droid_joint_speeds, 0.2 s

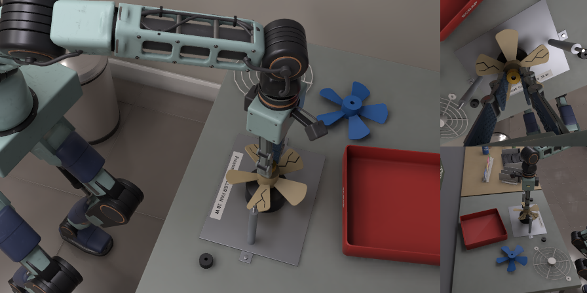R joints 16 42 49 70 -31 81 -150, 597 114 124, 0 0 -100, 1 -100 0, 24. Torso joints 257. Base. Camera 822 -453 1018, -29 50 -82, 86 51 0

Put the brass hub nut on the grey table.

[0.05, 0.04, 0.11, -0.02, -0.08, 0.04, -0.66, 0.89, 0.000, 0.000, 0.000, 0.00]
